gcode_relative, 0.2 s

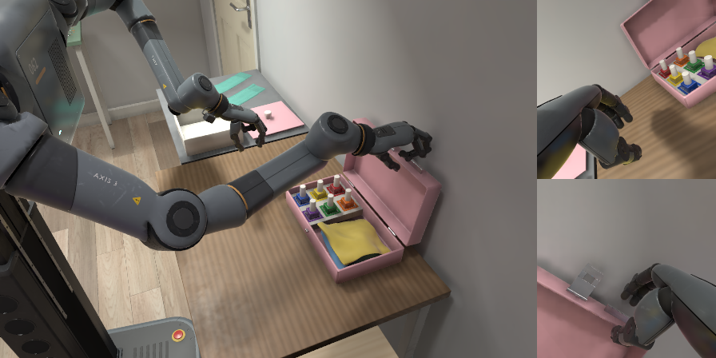R 792 -53 256, 54 2 -84, 84 2 54, 43, tips 17 17 123, 26 76 125, 6 77 124, -13 40 67. L 481 259 143, 9 -5 -99, -99 -14 -8, 37, tips 17 -20 124, 26 -73 124, 6 -74 125, -13 -40 66. Base. Camera 378 -701 793, 12 77 -63, 98 -19 -5

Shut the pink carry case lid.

T1 G91 G1 X0.6 Y0.4 Z-0.2
T2 G91 G1 X-19.7 Y39.3 Z0.9 A1.2 B3.2 C1.0 S36.7
